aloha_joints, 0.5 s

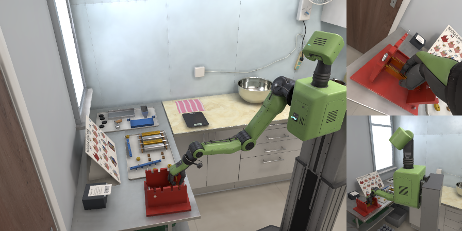R joints 24 8 75 -63 11, 622 -244 926, 0 -2 -100, 98 -21 1, 12, tips 15 32 124, 24 61 125, 6 58 124, -10 42 60. Torso joints 856. Base. Camera 1031 809 1973, -31 -82 -49, -93 37 -3
[0.417, 0.145, 1.312, -1.093, 0.195, 0.13, 0.015, 0.032, 0.124, 0.024, 0.061, 0.125, 0.006, 0.058, 0.124, -0.010, 0.042, 0.060, 0.856, 0.000, 0.000, 0.000]

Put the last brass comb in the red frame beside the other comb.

[0.423, 0.151, 1.387, -1.174, 0.196, 0.28, 0.015, 0.023, 0.124, 0.024, 0.070, 0.125, 0.005, 0.076, 0.126, -0.010, 0.041, 0.065, 0.856, 0.000, 0.000, 0.000]
